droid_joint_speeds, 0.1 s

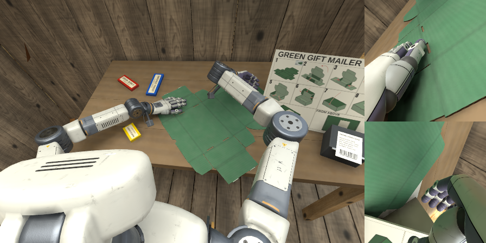R joints 86 24 -86 65 34 -100 2, 690 -308 904, -20 -87 -45, 91 1 -42, 57, tips 15 11 124, 21 83 126, 4 83 125, -12 83 121, -28 85 109. L joints 70 41 -85 89 77 -29 -3, 635 85 758, 17 -20 -96, -62 74 -26, 32, tips 55 -104 74, 26 -146 94, 4 -157 97, -18 -147 95, -40 -122 85. Torso joints 563. Base. Camera 44 -145 1533, 58 17 -80, 15 -98 -10

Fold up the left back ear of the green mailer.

[0.01, 0.02, 0.00, 0.04, 0.00, -0.02, 0.01, 0.40, 0.000, 0.000, 0.000, 0.000, 0.000, 0.000, 0.000, 0.000, 0.000, 0.000, 0.000, 0.000, 0.000, 0.000, 0.000, -0.14, 0.15, 0.07, 0.49, -1.07, -0.12, 1.14, 0.69, 0.000, 0.000, 0.000, 0.000, 0.000, 0.000, 0.000, 0.000, 0.000, 0.000, 0.000, 0.000, 0.000, 0.000, 0.000, -0.001, 0.000, 0.000, 0.00]
